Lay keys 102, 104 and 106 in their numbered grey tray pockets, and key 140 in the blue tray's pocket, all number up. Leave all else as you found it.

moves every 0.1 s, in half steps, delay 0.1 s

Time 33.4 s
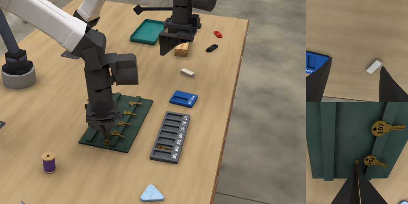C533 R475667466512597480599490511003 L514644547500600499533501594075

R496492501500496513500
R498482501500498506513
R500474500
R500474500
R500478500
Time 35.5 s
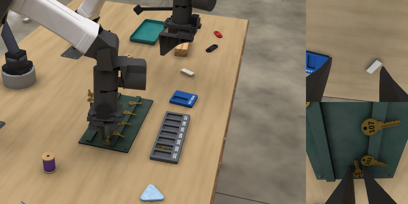C533 R476668465501598480600498495016 L514644547500600499533501594075

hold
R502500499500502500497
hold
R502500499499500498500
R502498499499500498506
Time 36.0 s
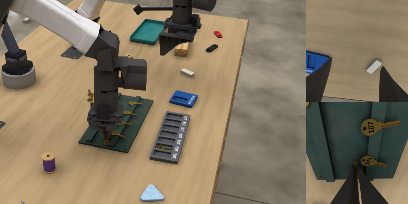C533 R476668465501598480600498495005 L514644547500600499533501594075

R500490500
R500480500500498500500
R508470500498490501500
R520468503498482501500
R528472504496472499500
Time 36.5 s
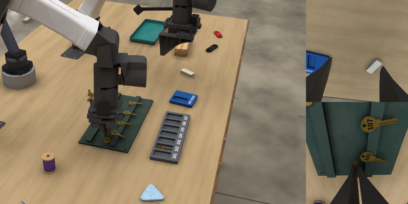C533 R476665466501598479600498497005 L514644547500600499533501594075

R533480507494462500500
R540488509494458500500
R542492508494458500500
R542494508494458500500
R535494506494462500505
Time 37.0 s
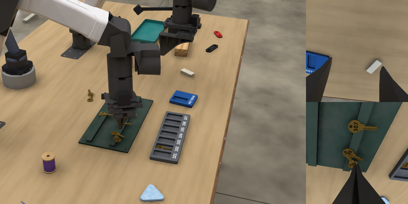C533 R485660467508597477597498525001 L514644547500600499533501594075

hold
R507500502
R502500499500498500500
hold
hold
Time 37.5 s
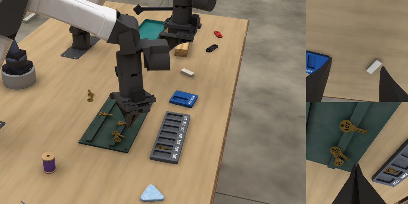C533 R489659468513596476591498541001 L514644547500600499533501594075

R485498498508504506514
R470496496515506510500
R458496498525510515500
R458498500528510519500
R469502501523508516500
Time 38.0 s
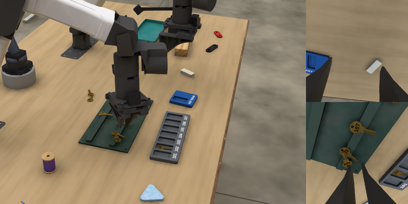C533 R485659467506599485593500538015 L514644547499600498532502595075

R484506501517506509500
R494506500510504505500
hold
hold
hold
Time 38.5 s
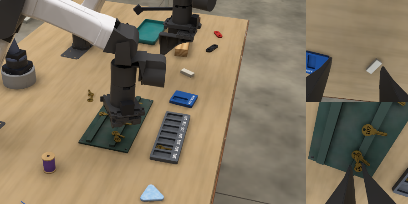C533 R481660468498600497594503533015 L514644547500600499534501594075

R498510501
R498520501
R498526501
R498524501
R498520501
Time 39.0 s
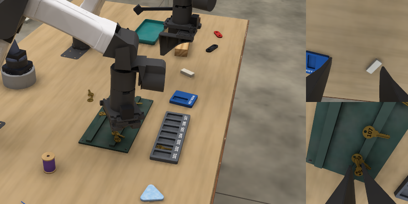C533 R480663467498600497594503533015 L514644547500600499533501594075

R498514501
hold
hold
hold
R498504501
R498506499
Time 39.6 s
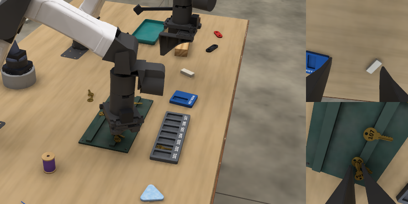C533 R480665467498600497594503533015 L514644547500600499533501594075

hold
R500502500
R500502500500500500500
R500502500500500500491
hold
hold
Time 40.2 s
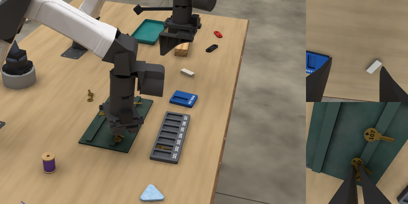C533 R480666467498600497594503533005 L514644547500600499533501594075

R500502500500500500497
hold
hold
R499502498500500500506
hold
hold
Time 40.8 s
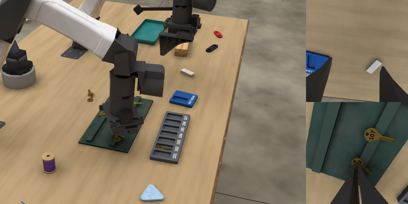C533 R480666467498600498594503533005 L514644547500600499533501594075

R500502500
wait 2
R502490499
R506480500
R520472503498492499500
R530472504493482498500
R537476506490472495500
